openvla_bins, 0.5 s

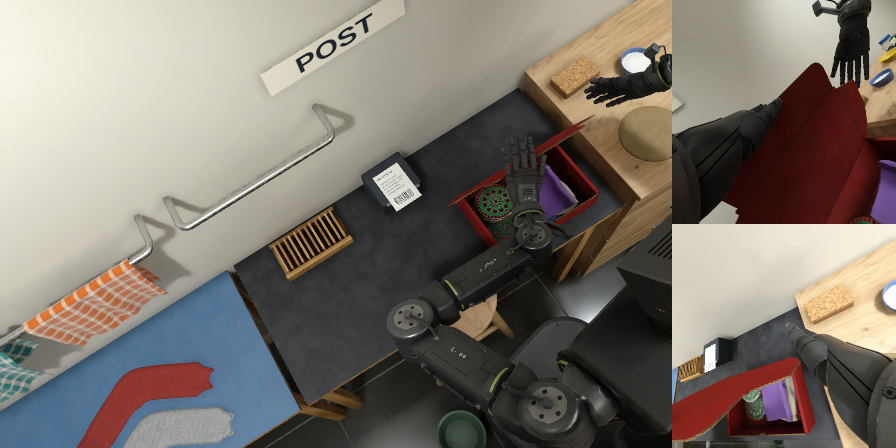R 585 -256 1338, -67 69 27, -7 -42 90, 25, tips 47 87 62, 23 121 81, 4 129 85, -15 122 82, -34 104 70. L 409 -105 1323, 8 -29 95, 8 95 29, 25, tips 47 -87 62, 23 -122 80, 3 -129 85, -15 -122 82, -34 -104 71. Base. Camera 1502, -19 -34 -92

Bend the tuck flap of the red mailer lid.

128 128 128 128 128 128 79 128 128 128 128 128 128 128 128 128 128 128 128 128 128 128 128 127 136 134 124 129 77 128 128 128 128 128 128 128 129 129 128 128 128 128 128 128 128 128 128
